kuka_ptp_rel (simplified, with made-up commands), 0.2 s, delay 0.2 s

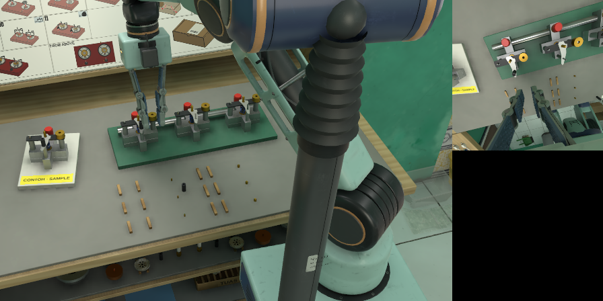R joints -40 40 -22 77 19 79 12, 482 255 142, -24 -1 -97, 6 -100 0, 20. Torso joints 300. Camera -565 379 979, 72 -20 -66, -24 -97 2

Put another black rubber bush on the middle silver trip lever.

PTP_REL {A1 -0.79, A2 -2.53, A3 0.34, A4 9.15, A5 -0.07, A6 -6.63, A7 -1.06}
